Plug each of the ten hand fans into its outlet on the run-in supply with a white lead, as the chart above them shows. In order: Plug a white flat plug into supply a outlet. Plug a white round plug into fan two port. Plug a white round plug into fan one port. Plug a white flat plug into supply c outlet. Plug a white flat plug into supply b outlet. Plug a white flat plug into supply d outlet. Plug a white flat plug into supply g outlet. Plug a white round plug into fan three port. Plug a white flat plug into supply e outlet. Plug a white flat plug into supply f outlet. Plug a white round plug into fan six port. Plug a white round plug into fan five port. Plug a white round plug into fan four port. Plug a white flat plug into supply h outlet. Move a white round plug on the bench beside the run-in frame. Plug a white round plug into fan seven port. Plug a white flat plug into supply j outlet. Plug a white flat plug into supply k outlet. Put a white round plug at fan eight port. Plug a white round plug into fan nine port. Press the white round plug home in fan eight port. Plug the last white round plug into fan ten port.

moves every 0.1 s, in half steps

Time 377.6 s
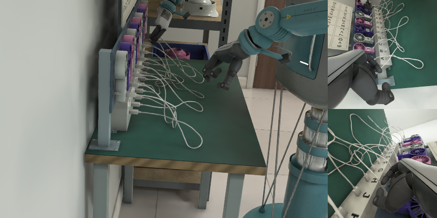C523 R497619693452587502495500400004t518533607i519560608m507544574e581548733 L538601531457587476548499412018t517476606i517430608m507456575e620534477

Rt500502500
Rt500502500
Rt500503500
Rt500499499i500499499
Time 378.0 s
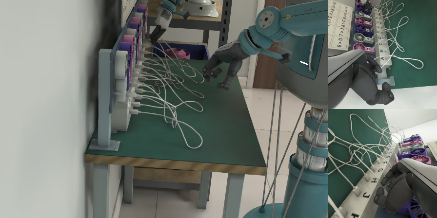C523 R497619693452587502495500400000t518535607i518557608m507544574e581548733 L538601531457587476548499412018t517476606i517430608m507456575e620534477

Rt500502498i501495498m500500498
Rt501506496i502493496m500500497
R498500502i501493497m500500497
R493498503t500503499i500497499m500500497
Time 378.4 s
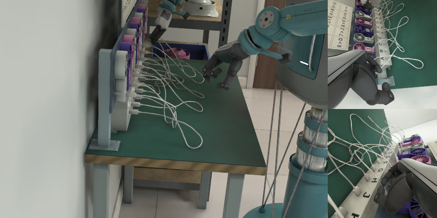C523 R497619693452588502495500400000t519537605i519553607m507544572e581548733 L538601531457587476548499412018t517476606i517430608m507456575e620534477

R491496502t500501500i500498500m500500497
R487496501t499501500m500500497
R481496502m500500497
R477496503
